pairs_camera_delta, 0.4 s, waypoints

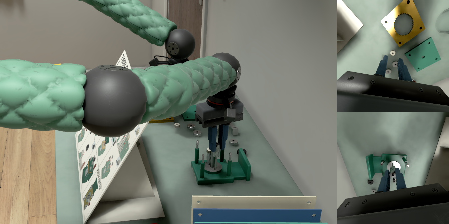R 125 86 1443, -2 89 46, -91 18 -38, 16. L 30 -10 1701, -2 88 47, 65 -34 68, 28. Camera 845, 2 -89 -46

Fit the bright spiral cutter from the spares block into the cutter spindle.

R: position x=+0 y=+9 z=+6 rotation rx=+0.1 ry=+0.0 rz=+0.0 grip=-7 | L: position x=+0 y=+0 z=+0
